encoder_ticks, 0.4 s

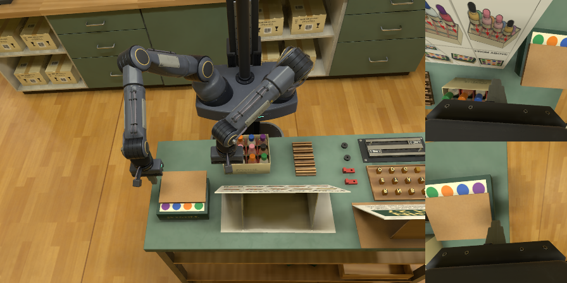R joints 28 37 24 77 -35 68 3, 537 -361 121, 2 3 -100, 0 -100 -3, 0. L joints -26 54 17 69 -31 71 50, 510 -77 148, 3 -3 -100, 0 -100 3, 0. Torso joints 501. Base. Camera 1120 -7 1255, -55 -10 -83, -2 99 -10
2371,2465,2317,2920,1655,2824,2080,0,1758,2662,2238,2835,1693,2859,2619,0,501,0,0,2048

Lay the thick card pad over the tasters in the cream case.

2375,2474,2312,2921,1653,2824,2077,0,1699,2819,2233,2617,1706,2927,2608,0,501,0,0,2048
